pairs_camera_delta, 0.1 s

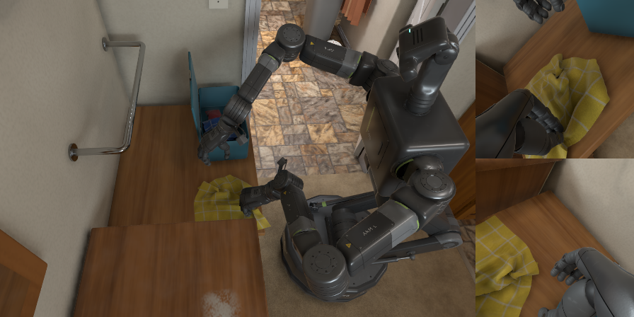R -73 1 1106, 12 57 81, -95 30 -7, 50, tips 15 14 125, 21 79 125, 4 79 126, -13 80 121, -27 82 109. L 46 169 1122, -3 60 80, 99 12 -5, 0, tips 13 -40 125, 19 -52 126, 4 -50 126, -13 -47 122, -28 -49 109. Base. Camera 1021, 3 -60 -80

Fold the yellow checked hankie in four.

R: position x=-9 y=+36 z=+1 rotation rx=-0.1 ry=+3.7 rz=+6.0 thumb thumb_x=+0 thumb_y=+0 thumb_z=+0 middle middle_x=+0 middle_y=+0 middle_z=+0 ring ring_x=+0 ring_y=+0 ring_z=+0 little little_x=+0 little_y=+0 little_z=+0 | L: position x=+0 y=+0 z=+0 thumb thumb_x=+5 thumb_y=-29 thumb_z=-13 index index_x=+0 index_y=+17 index_z=-7 middle middle_x=+1 middle_y=+8 middle_z=-4 ring ring_x=+0 ring_y=+0 ring_z=+0 little little_x=+0 little_y=+0 little_z=+0 | base forward=+0 left=+0 turn_left=+0.0
